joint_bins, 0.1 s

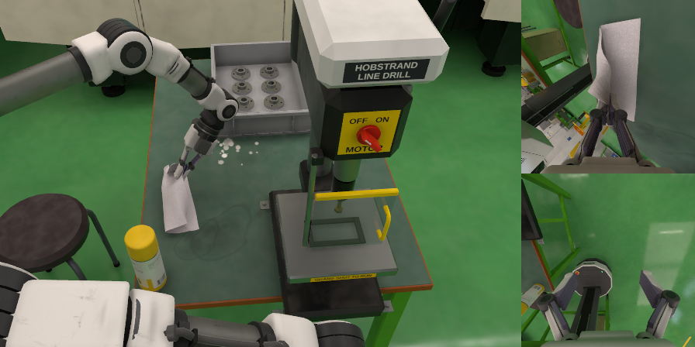R joints 129 0 66 0 -62 0, 680 -247 1047, 0 0 -100, 0 -100 0, 96. L joints 101 33 63 -5 -77 -113, 459 468 807, -56 -35 -76, 82 -5 -58, 2. Torso joints 663. Camera 592 -428 1732, 6 69 -72, 100 -9 0

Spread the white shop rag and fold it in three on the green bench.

128 128 128 128 128 128 255 121 128 115 135 115 123 0 128
